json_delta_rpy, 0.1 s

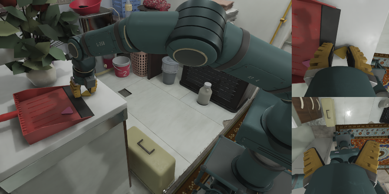R 520 -3 597, 0 0 -100, 0 -100 0, 87. L 699 441 301, 28 4 -96, -19 -98 -10, 32. Camera 198 688 697, 48 -60 -64, -77 -64 2

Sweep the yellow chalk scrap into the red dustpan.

{"right": {"position": {"x": 0.0, "y": 0.1, "z": 0.0}}, "left": {"position": {"x": 0.0, "y": 1.5, "z": 0.2}, "rotation": {"roll": 0.2, "pitch": 0.1, "yaw": -0.3}, "grip": 0.33}}
